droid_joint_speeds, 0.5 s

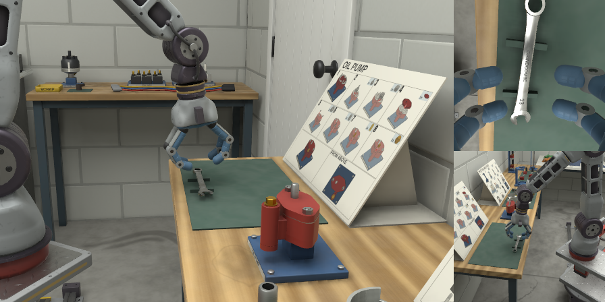R joints 39 3 131 0 38 6, 626 -252 49, 10 -9 -99, 70 -71 14, 44, tips 18 -30 132, 18 30 132, -18 30 131, -18 -30 131. Torso joints 231. Camera -215 -723 343, 87 42 -26, 44 -90 2

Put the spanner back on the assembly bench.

[0.00, -0.46, 0.12, 0.01, -0.12, -0.60, 0.33, 0.000, -0.034, 0.024, 0.000, 0.035, 0.024, 0.000, 0.036, 0.026, 0.000, -0.035, 0.024, 0.000]
